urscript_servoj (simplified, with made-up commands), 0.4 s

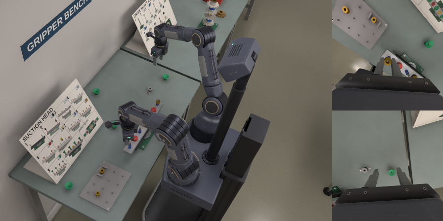R joints 3 30 -27 82 -6 62 -14, 482 -421 132, 0 -1 -100, -16 -99 1, 52. L joints -25 11 -12 118 -21 58 61, 358 177 161, 0 1 -100, 57 -82 -1, 20. Torso joints 540. Base. Camera -67 1016 1571, 19 -60 -77, -90 -43 12
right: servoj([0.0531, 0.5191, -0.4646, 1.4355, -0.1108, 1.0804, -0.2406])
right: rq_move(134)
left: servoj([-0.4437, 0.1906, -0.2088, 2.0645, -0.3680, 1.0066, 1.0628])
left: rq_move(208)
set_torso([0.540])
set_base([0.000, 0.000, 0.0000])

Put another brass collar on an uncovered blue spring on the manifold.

left: servoj([-0.6114, 0.3241, -0.1053, 1.9947, -0.3204, 1.0200, 1.3053])
left: rq_move(230)
set_base([0.000, 0.000, -0.0001])
